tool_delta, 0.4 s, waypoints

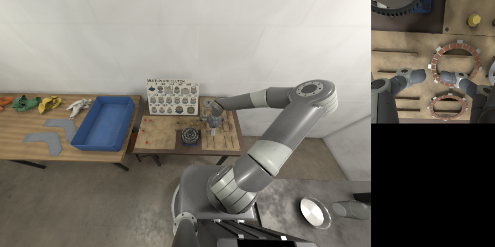R 195 834 488, 0 100 0, 3 0 100, 24, tips 0 -25 158, 30 125 157, 0 23 160, -30 122 159. Camera 874, 0 84 55, 100 0 0

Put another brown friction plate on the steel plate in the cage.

R501501529499500499499i500500500m500501500r500504496
